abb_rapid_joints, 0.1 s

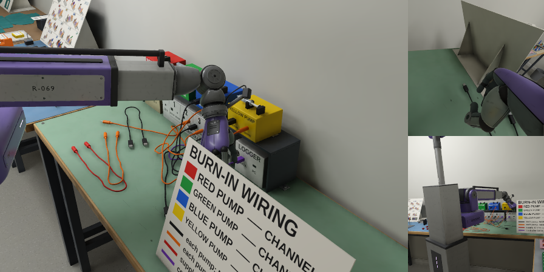R joints -6 82 115 -40 -87 134, 671 -70 938, 36 -13 -93, -45 -89 -4, 9, tips 17 28 104, 18 67 105, 6 36 87, -9 31 79, -18 32 70. Torso joints 704. Base. Camera 443 -879 1530, 16 84 -51, 98 -19 -1
MoveAbsJ [-6.0,82.3,115.3,-40.0,-87.0,134.4], vmax, fine, tool0;
g_MoveTo 8.9;
Set_thumb [17.4,27.8,103.8];
Set_index [17.6,67.5,104.8];
Set_middle [6.4,36.0,86.7];
Set_ring [-8.5,31.4,78.5];
Set_little [-18.3,32.2,70.3];
Set_torso [703.7];
Set_base [0.0,0.0,0.0];

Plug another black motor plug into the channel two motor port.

MoveAbsJ [-3.8,80.7,134.2,-39.5,-90.8,141.4], vmax, fine, tool0;
g_MoveTo 8.6;
Set_thumb [18.0,27.8,103.9];
Set_index [17.9,67.4,104.7];
Set_middle [6.4,36.2,86.8];
Set_ring [-8.5,31.3,78.4];
Set_little [-17.5,32.2,70.0];
